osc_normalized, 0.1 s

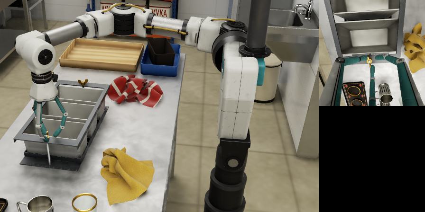R 605 31 127, 0 0 -100, -82 57 0, 28, tips 0 -21 200, 17 9 199, -17 12 200. Base. Camera 138 1114 926, 8 -85 -51, -99 -12 3

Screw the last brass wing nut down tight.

[0.000, 0.005, 0.000, 0.001, -0.001, -0.167, 0.85, 0.000, 0.000, 0.000, 0.000, 0.000, 0.000, 0.000, 0.000, 0.000, 0.000, 0.000, 0.000]
